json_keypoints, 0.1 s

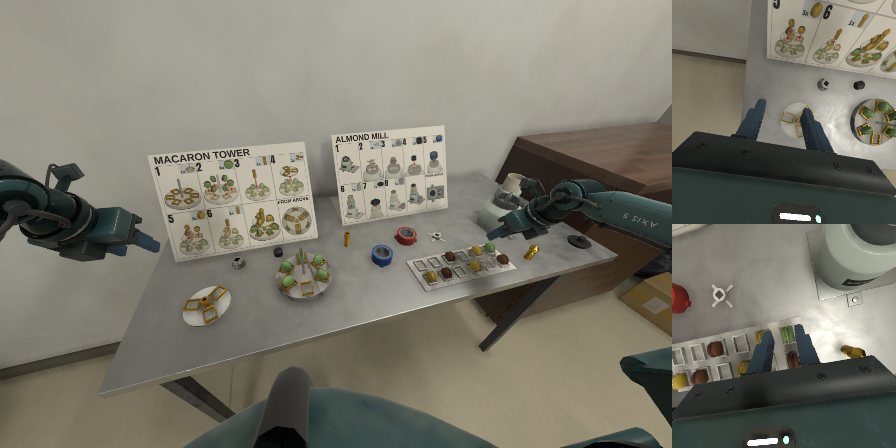R 504 -548 74, 44 3 -90, 9 -100 1, 30. L 478 315 192, 47 0 -88, 0 -100 0, 49. Base. Camera 114 -14 502, 76 -13 -63, -17 -99 0
{"right": {"points": [451.5, -551.9, 181.6, 501.7, -523.0, 73.6, 506.2, -572.6, 73.9]}, "left": {"points": [421.9, 315.1, 298.6, 477.9, 280.2, 192.5, 478.0, 349.5, 192.4]}, "base": [0.0, 0.0, 0.000]}

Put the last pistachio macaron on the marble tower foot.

{"right": {"points": [451.5, -551.8, 173.6, 501.7, -523.0, 65.6, 506.2, -572.6, 65.9]}, "left": {"points": [421.7, 315.0, 298.7, 477.8, 280.2, 192.7, 477.8, 349.4, 192.6]}}
